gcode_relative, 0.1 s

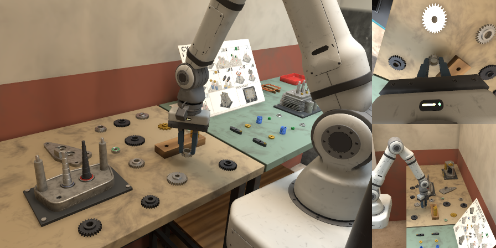R 444 95 48, 0 0 -100, 72 70 0, 25. Base. Camera -183 575 496, 73 -54 -42, -58 -81 6

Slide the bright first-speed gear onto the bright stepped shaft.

G91 G1 X0.8 Y16.5 Z13.5 A0.1 B-0.1 C0.2 S15.2
